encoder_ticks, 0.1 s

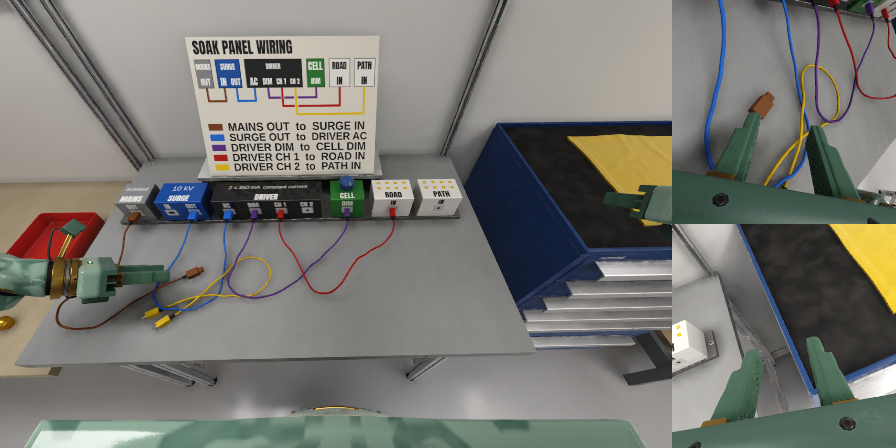R joints 93 104 -98 129 61 -54 -112, 426 -488 235, 74 -15 -65, -19 -98 0, 40. L joints 58 86 -94 101 -31 39 -80, 382 361 69, 38 -71 -60, -52 -70 50, 41. Torso joints 393. Base. Head 0 52. Camera 123 0 563, 62 0 -79, 0 -100 0
3108,3234,937,3513,2740,1434,776,40,2705,3029,977,3193,1690,2494,1139,41,393,0,0,2048,2048,2640

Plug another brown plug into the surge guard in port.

3108,3233,937,3513,2741,1433,776,40,2666,3069,970,3313,1825,2224,1080,41,393,0,0,2048,2048,2639
